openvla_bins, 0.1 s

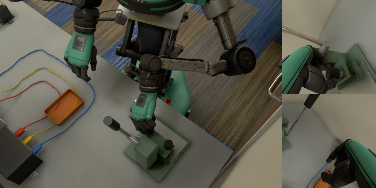R -154 -64 820, 4 49 87, -34 83 -45, 13, tips 15 27 124, 15 66 125, 6 43 75, -10 40 67, -21 39 60. L 27 112 899, 36 72 59, 59 -67 45, 13, tips 15 -27 124, 15 -65 125, 7 -45 63, -10 -43 56, -22 -42 51. Base. Camera 958, -4 -49 -87

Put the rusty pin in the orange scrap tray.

138 134 132 126 122 119 34 128 128 128 128 128 128 128 128 128 128 128 128 128 128 128 132 126 123 128 130 131 0 128 128 128 128 128 128 128 128 128 128 128 128 128 128 128 128 128 128
